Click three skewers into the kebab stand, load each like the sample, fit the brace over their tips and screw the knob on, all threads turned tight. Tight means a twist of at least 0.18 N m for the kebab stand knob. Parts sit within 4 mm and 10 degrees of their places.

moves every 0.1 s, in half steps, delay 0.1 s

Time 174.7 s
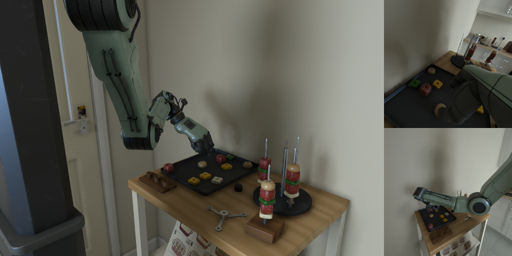C518 R508630555523594525575499434029t520523649i520589650m508552589r487548580e459577472

R500508500
hold
hold
hold
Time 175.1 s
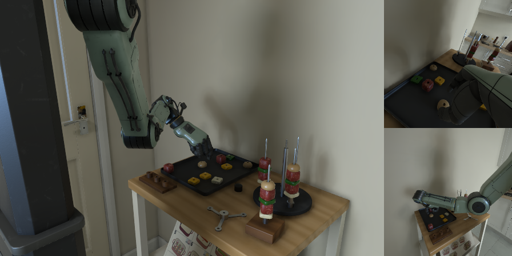C518 R508632555523594526576500435029t520523649i520589650m508552589r487548580e459577472

R500518498
R499538496
R499544498
R498538500
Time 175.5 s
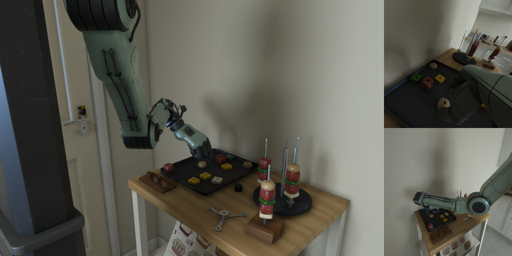C518 R507637555522594526576500435029t520523649i520589650m508552589r487548580e459577472

R500522500
R500508500
hold
hold
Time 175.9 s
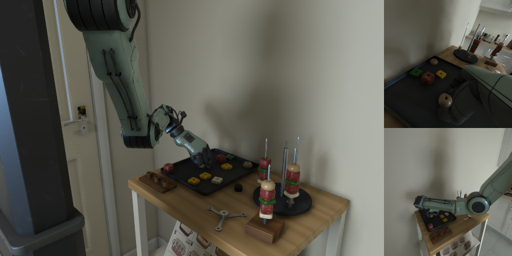C518 R507641555522594526576500435029t520523648i520589650m508552589r487548580e459577472

Rt500503500i500496500
Rt499504500i500495500
hold
Rt499504500i500494500
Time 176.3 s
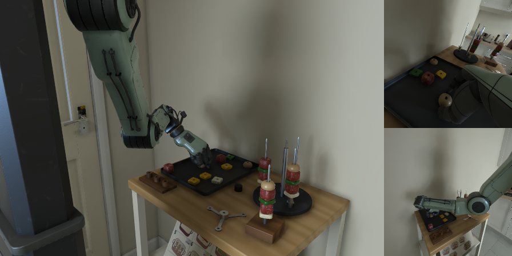C518 R507641555522594526576500435025t520526649i520586650m508552589r487548580e459577472

Rt499504500i500494500
Ri500494500
Rt500504500i501493500
Rt500502500i501496499
Rt500506499i501493498m500500498r500500498
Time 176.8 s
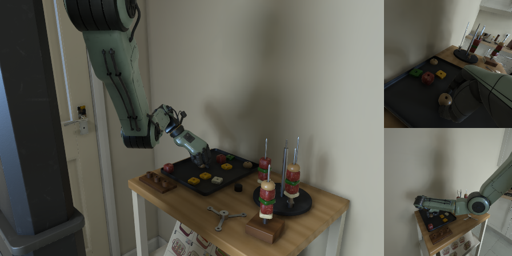C518 R507641555522594526576500435020t520528649i520581651m508552589r487548580e459577472

Rt500510498i501490497m501500496r500500496
Rt501511498
Rt500512498i501490498m500500496r500500496
Rt500511498m500500496r500500497
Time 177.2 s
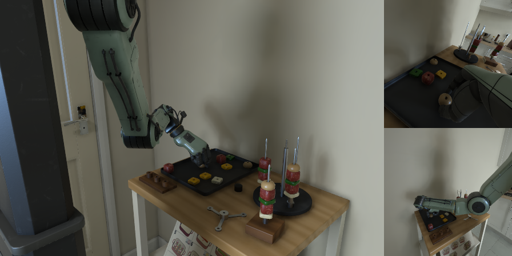C518 R507641555522594527576500435018t520529649i521579650m508552586r487548576e459577472

Rm500500496r500500497
Rm500500496r500501497
R502488499
R505464495m500500496r500501497
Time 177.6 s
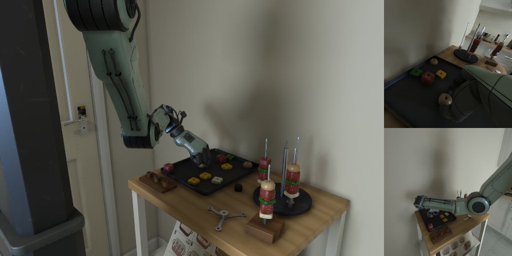C518 R507641555522594526576500435018t520529649i521579650m508552581r487549572e459577472

R518442486500498500500t501508499i501494499r500501497
R535432467498496501500t501507499i501495499m500501498
R549430452498494501500i501494498m500501499r499501499
R557430446500492502500t501508498i501492498m500501499r499501499
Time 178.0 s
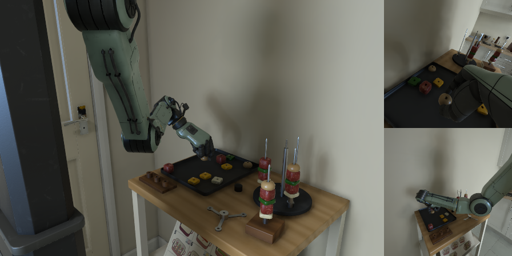C518 R512628550521594526577500437018t520529649i521580650m508553577r487550569e461581465

R560434441498492500500t501509498i501491498m500501499
R559438436498494500500t501511498i501490498r500501499
R558440434498494500500
R558440432500494498500m500500499
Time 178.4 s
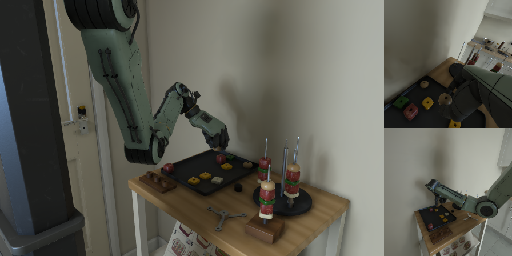C518 R525613537518595527581501441018t520529649i520579650m508554576r486552568e465585456

R558442430500494498500
R557444429499494498500
R556442431499494498500
R555444429500496498500
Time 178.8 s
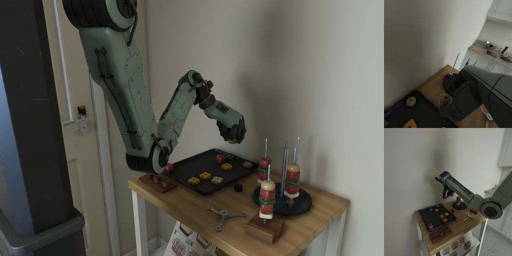C518 R538600521517594528584501446018t520530649i520579650m508554576r486552568e468587448

R555444429500496498500
R555446429500494498500
R555448427500494500500
R554454425498496500500
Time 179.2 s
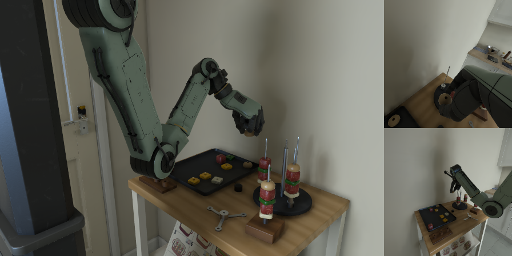C518 R550588505516594530587501450018t520530649i520579650m508554575r486552568e473587444

R545474435499498498500
R527506457500498498500
R511520480
R502514492t500508498i501492498
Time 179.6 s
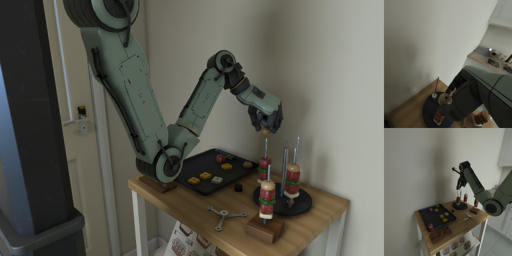C518 R558585493516594531588501452018t520530649i520579650m508554575r486552568e474588440

Rt500507498i501493498
Rt500504499i501496499m500500501r500500501
Rm500499503r500499502
Rm500499504r500499503
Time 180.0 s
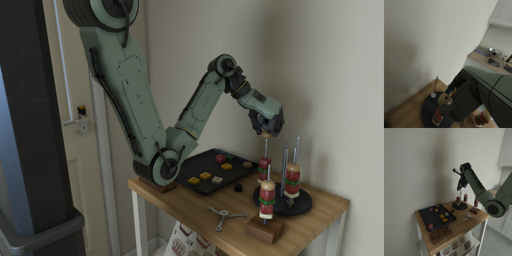C518 R558586493516594530588500452019t520529649i520580650m508554576r486552568e474588439

hold
hold
R500510500
R500520500500502500500
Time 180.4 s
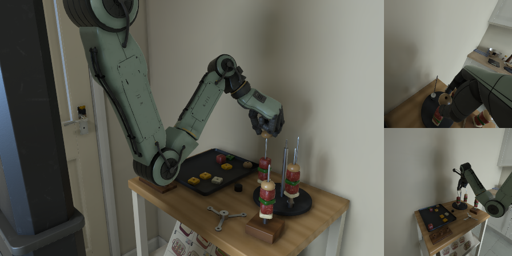C518 R558586493516594530588500452019t520529649i521580650m508553579r486551571e473588439

R500526498500506500500
R500528500500510500500m500500501r500499501
R498536501500520500500
R498544501498530500500
